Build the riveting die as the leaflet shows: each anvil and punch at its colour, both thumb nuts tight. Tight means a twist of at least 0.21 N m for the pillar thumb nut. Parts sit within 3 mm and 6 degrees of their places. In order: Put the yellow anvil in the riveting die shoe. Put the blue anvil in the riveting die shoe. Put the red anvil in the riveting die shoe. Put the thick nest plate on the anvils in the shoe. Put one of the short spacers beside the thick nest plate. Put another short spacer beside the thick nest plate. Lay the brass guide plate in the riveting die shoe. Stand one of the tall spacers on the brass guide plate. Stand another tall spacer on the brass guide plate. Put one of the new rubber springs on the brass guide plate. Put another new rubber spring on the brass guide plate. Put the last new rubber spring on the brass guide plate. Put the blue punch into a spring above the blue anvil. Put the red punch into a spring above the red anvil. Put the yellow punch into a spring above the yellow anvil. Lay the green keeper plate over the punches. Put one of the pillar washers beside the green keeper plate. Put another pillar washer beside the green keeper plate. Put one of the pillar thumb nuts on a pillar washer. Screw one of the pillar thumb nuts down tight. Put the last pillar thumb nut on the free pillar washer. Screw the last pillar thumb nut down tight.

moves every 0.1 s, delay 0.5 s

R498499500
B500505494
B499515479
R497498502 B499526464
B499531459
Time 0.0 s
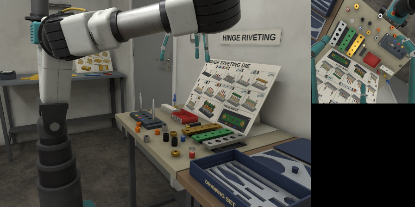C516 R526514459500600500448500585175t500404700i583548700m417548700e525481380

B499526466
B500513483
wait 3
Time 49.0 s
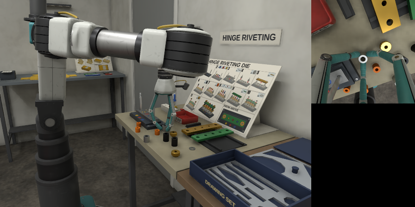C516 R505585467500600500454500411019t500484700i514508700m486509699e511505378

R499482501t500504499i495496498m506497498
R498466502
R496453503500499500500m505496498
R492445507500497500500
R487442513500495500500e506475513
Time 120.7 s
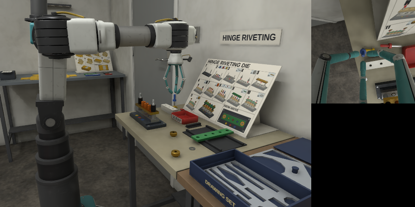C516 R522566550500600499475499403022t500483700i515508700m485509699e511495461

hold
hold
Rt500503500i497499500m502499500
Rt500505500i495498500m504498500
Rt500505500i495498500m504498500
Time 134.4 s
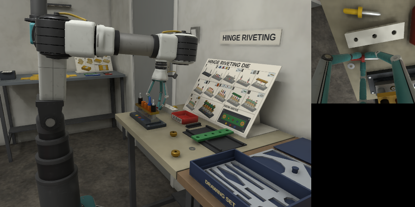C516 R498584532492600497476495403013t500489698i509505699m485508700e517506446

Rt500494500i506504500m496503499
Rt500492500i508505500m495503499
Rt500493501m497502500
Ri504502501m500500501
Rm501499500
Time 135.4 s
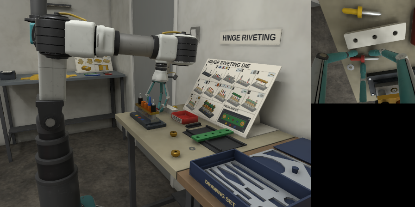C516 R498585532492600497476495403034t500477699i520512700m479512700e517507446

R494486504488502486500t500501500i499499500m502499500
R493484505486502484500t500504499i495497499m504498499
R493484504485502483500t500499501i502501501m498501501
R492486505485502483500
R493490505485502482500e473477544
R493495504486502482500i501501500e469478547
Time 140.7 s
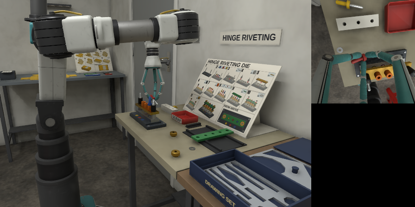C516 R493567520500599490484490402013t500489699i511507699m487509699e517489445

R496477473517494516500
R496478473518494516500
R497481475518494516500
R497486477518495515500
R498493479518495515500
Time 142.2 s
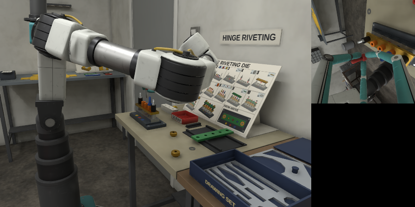C516 R487552496436558550493561421014t500489699i511507699m487509699e507521375

hold
hold
hold
R498498501
hold
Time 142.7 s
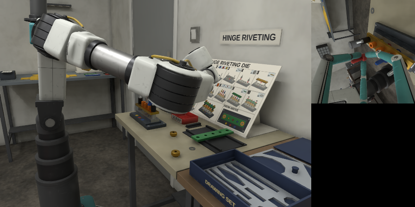C516 R487554496434552554490565425014t500489699i511507699m487509699e505523373

hold
R498499501
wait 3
R499500500
R499501500
R499502500i494498498m509493496
R499502500
R499503500
R499504500
R499505500
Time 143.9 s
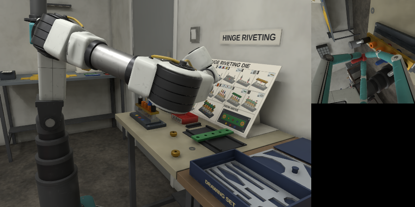C516 R487554496434552554490565425014t500489699i511507699m487509699e505523373

R499505500
R499505501
R499505501
R499505501
R498505500
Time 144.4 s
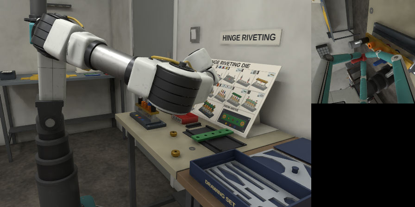C516 R487556496434552554490565425014t500489699i511507699m487509699e505524373

R498505500
R498506500
R499506501
R499505501
R499504501
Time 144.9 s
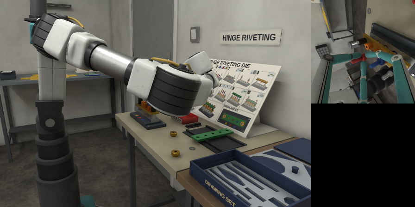C516 R487559496434552554490565425014t500489699i511507699m487509699e505525373

R499503500
hold
hold
hold
hold
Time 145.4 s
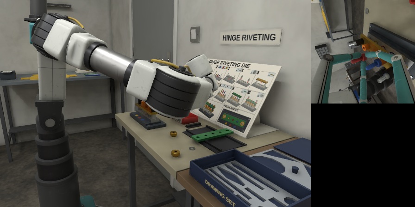C516 R487561496434552554490565425014t500489699i511507699m487509699e504526373

Rt500504499i495499499m507495498
R498498501t500501499i498500499m502498499
R498497501t500499500i501500500m499500500
R499496501t500499500i501500500m499501500
hold
R500496500t500499500i501501500
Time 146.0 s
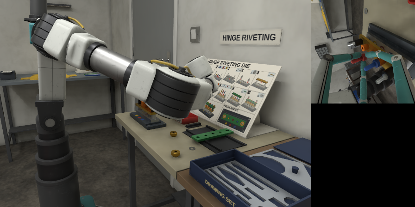C516 R487562496434552554490565425014t500489699i511507699m487509699e504526373

R501496500t500496500i504502500m497501500
R501497500t500491500i506503500m494502500
R500497501500500499500i506503500
R499490501499498496500i503502500m498500500
R499481503498497492500
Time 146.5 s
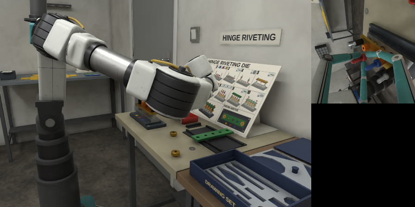C516 R487561496434552554490565425017t500487700i512507699m486510700e504526373

R501473507496494487500
R504470511495492483500t500498500i502501500m499500500
R508474517494491481500
R511483522493490480500
R515494528493489480500
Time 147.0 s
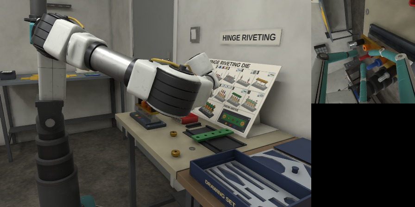C516 R488558496435555552494565424031t500478700i519511699m480512700e505524374

R519504534492489480500
R522512538492488481500
R523517540492488481500e514480561
R524519541492488482500
R524520541491487482500
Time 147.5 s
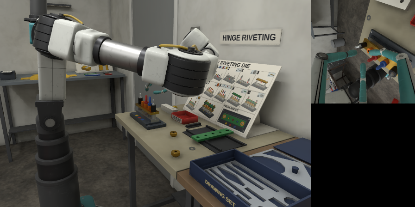C516 R492551502446574539520557420035t500476700i521512699m480512700e514515388

R524521541490487483500
R524521541490487483500
R524521541490486483500
R524521541489486483500
R524522541489486484500
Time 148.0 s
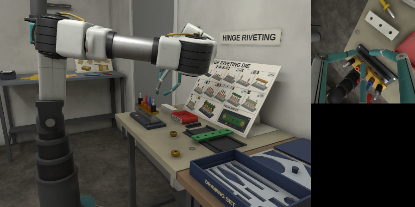C516 R502558515459589523544541420035t500476700i521512699m480512700e520509409

R522523539488486485500
R517523530490488487500
R510521520491490490500
R504515509495494493500
hold
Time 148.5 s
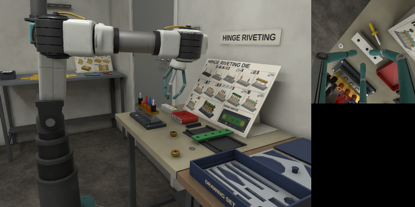C516 R515569531478598502566516427035t500476700i521512699m480512700e519502438

hold
hold
hold
R499506501
R499513501500499500500
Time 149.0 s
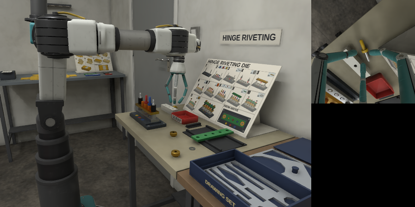C516 R521577540493599487577497437035t500476700i521512699m480512700e511500461

R498519501
R498519501
R498513501
hold
hold
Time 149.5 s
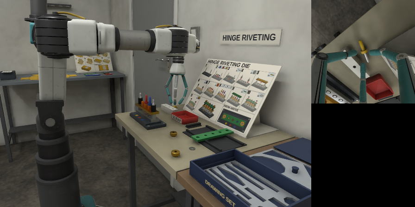C516 R522580540494599487578496437035t500476700i521512699m480512700e511501461

R499500500t500503500i498498500m503499500
Rt500505500i496497500m505497500
Rt500505500
Rt500505500i496498500m505497500
Rt500501500i499500500m502499500
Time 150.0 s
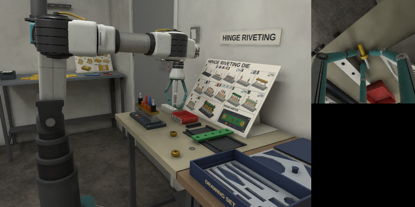C516 R521585540494599487578497438035t500476700i521512699m480512700e510504462

Rt500505499i493496498m507496498
Rt500507498i490494497m510495497
Rt500509497i488493496m511494496
Rt500508497i488493496
Rt500506498i487493495m508498497
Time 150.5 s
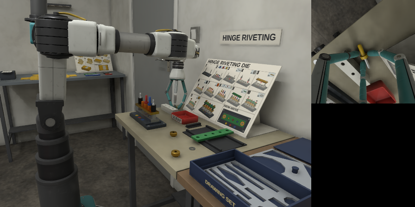C516 R521585540494599487578497438022t500483700i516509700m485508700e511504462

Ri487492495m508499497
hold
Ri488492496m508500498
hold
hold
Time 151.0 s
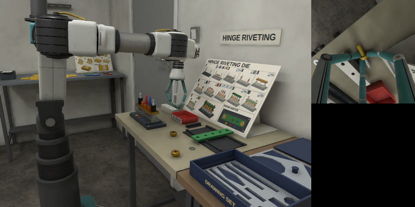C516 R521585540494599487578497438013t500488698i514508699m490504698e511504462

R499490499500502500500
R499481496500504500500
R498471482500508500500t500504499i488491495m508501498
R496468467500511500500
R496474451500513500500
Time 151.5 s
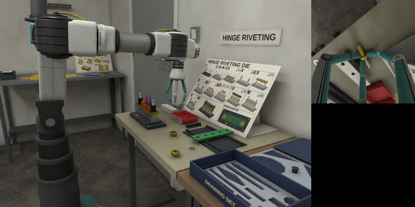C516 R521585540494599487578497438013t500488698i514508699m491504698e511504462

R495483442500513500500
R494491436500512500500
R494493435500512500500
R494494434499512500500
R494494435499512501500
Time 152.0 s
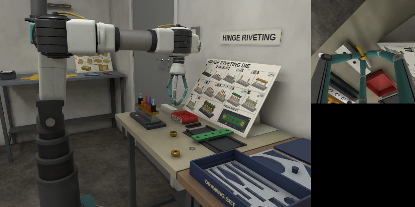C516 R521575531493599488571497429013t500488698i515508699m491505698e515499451

R494495435499512501500
R494495435499512501500
R494496434499512501500e493497433
R494499436499512501500m507502498
R494511442499513501500
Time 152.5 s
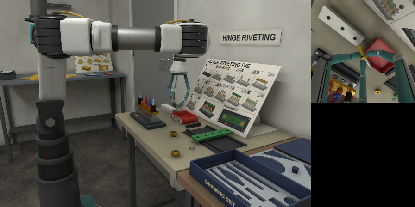C516 R519573504491599490557497418013t500488698i515507699m491505698e521498422

R495524451499514501500
R496531467499512501500
R497529482499509501500
R498520494t501503499i486493494
R498513499
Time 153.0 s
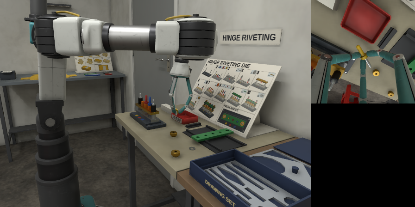C516 R517572480489599491543497410013t500488698i515508699m491505698e519498400

R499507500t500505498i488494496m507496497
R499505500500500499500t500504499i491495498m506497498
R499503500t500501499i497498499m502499499
Rt500499500i501500500m500501500
Rt500498500m499502500
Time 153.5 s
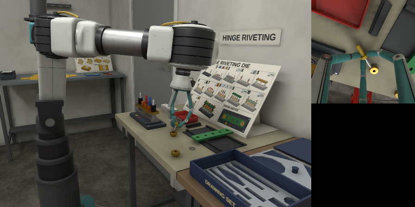C516 R516583469487599492531497405013t500488698i515508699m491505698e515503387

Rt500498500i501501499m498502500
Rt500497500i502501499m498503500
Rt500494501i505503500m493505501
Rt500493501m492505501
Ri502501501
